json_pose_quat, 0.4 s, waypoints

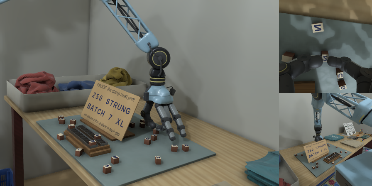R 808 35 29, 3 -9 -100, 30 -95 9, 8, tips 0 -17 158, 30 112 167, 0 14 160, -30 112 167. Base. Camera 288 -922 443, 40 88 -25, 92 -39 8
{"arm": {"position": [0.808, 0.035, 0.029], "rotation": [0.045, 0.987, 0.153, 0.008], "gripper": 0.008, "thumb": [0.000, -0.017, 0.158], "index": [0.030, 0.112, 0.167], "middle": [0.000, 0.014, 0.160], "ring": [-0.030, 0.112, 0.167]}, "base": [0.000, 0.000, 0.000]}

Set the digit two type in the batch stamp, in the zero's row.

{"arm": {"position": [0.808, 0.036, 0.057], "rotation": [0.046, 0.979, 0.199, 0.011], "gripper": 0.000, "thumb": [0.000, -0.015, 0.157], "index": [0.030, 0.105, 0.171], "middle": [0.000, 0.010, 0.158], "ring": [-0.030, 0.106, 0.171]}}
